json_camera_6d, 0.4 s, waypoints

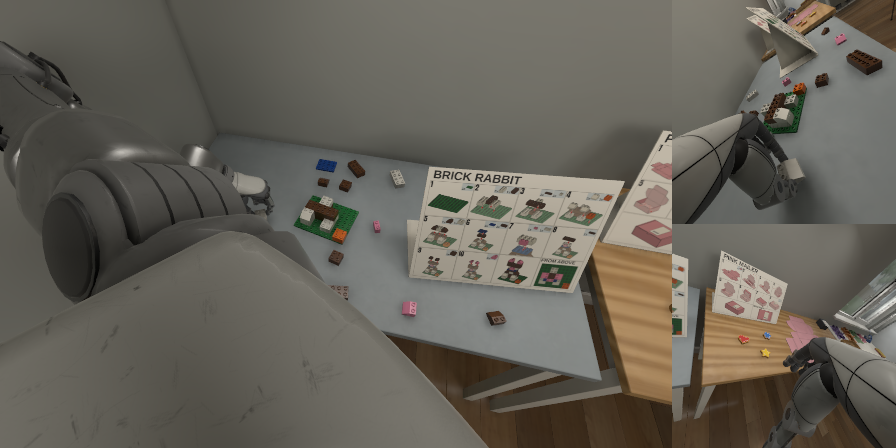R 658 298 293, 0 57 82, 83 -46 32, 104, tips 9 -10 133, 25 112 135, 7 113 135, -11 113 131. L -219 -33 901, 0 57 82, -97 19 -14, 14, tips 15 -29 133, 16 -70 135, 7 -48 68, -11 -46 60. Base. Head 55 55. Camera 767, 0 -57 -82
{"right": {"position": [0.658, 0.298, 0.293], "rotation": [-0.558, -0.680, 0.476, 0.830, -0.458, 0.319], "gripper": 0.104, "thumb": [0.009, -0.010, 0.133], "index": [0.025, 0.112, 0.135], "middle": [0.007, 0.113, 0.135], "ring": [-0.011, 0.113, 0.131]}, "left": {"position": [-0.219, -0.033, 0.901], "rotation": [0.232, 0.800, -0.553, -0.973, 0.189, -0.135], "gripper": 0.014, "thumb": [0.015, -0.029, 0.133], "index": [0.016, -0.070, 0.135], "middle": [0.007, -0.048, 0.068], "ring": [-0.011, -0.046, 0.060]}, "base": [0.000, 0.000, 0.000], "head": [0.959, 0.961]}

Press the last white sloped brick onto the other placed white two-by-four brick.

{"right": {"position": [0.659, 0.298, 0.293], "rotation": [-0.558, -0.681, 0.474, 0.830, -0.457, 0.319], "gripper": 0.104, "thumb": [0.009, -0.010, 0.133], "index": [0.025, 0.112, 0.135], "middle": [0.007, 0.113, 0.135], "ring": [-0.011, 0.113, 0.131]}, "left": {"position": [-0.082, -0.044, 0.846], "rotation": [-0.239, 0.796, -0.557, -0.971, -0.198, 0.134], "gripper": 0.000, "thumb": [0.017, -0.052, 0.126], "index": [0.020, -0.046, 0.126], "middle": [0.007, -0.048, 0.068], "ring": [-0.011, -0.046, 0.060]}, "base": [0.000, 0.000, 0.000], "head": [0.958, 0.961]}
